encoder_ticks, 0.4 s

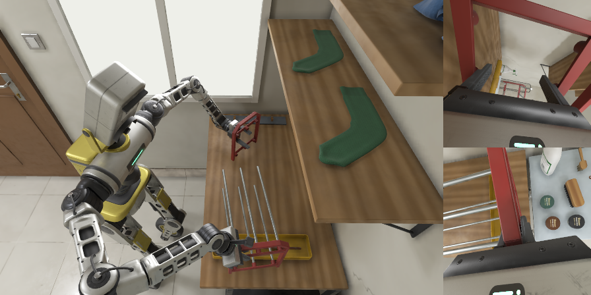R joints 108 42 -113 98 -98 50 -144, 565 -152 261, 49 22 -84, 42 -91 1, 17. L joints 59 80 -122 74 -118 -68 -69, 427 472 137, 89 -46 0, 0 0 100, 101. Torso joints 437. Base. Camera 580 -465 1163, -20 62 -76, 95 31 0
3276,2529,761,3167,936,2613,410,17,2722,2956,665,2892,708,1272,1260,101,437,0,0,2048

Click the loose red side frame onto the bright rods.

3275,2533,763,3168,939,2609,408,1,2781,2967,702,3026,542,1358,1285,110,437,0,0,2048
